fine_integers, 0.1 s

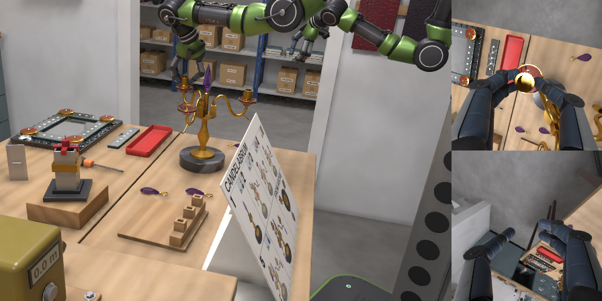R 565 -139 315, 41 2 -91, -80 49 -35, 38, tips 0 -28 146, 12 27 146, -12 27 146. L 686 323 255, 33 -16 -93, -78 -60 -17, 20, tips 0 19 144, 12 -19 146, -12 -18 146. Base. Camera -289 1292 602, 58 -72 -39, -75 -65 9
56470,-13876,31495,-13921,23820,-2738,3794,0,-2806,14552,1152,2722,14613,-1151,2674,14630,68619,32313,25488,-27478,13961,-5875,2008,0,1891,14446,1151,-1880,14622,-1152,-1775,14577,0,0,0

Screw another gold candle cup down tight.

56506,-13858,31489,-13918,23821,-2727,3755,0,-2730,14552,1151,2732,14608,-1151,2684,14625,68677,32414,25455,-27816,12808,-5760,604,0,1791,14446,1151,-1780,14622,-1152,-1675,14577,-4,12,-1
